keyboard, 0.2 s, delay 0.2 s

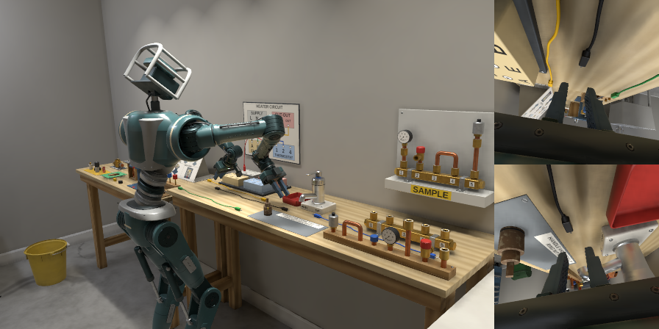R 139 521 1712, 45 74 -50, 76 -3 65, 26. L -172 523 2071, -46 71 54, -76 0 -65, 26. Base. Camera 594, -1 22 98, 100 4 0

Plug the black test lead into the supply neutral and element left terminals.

L> f1
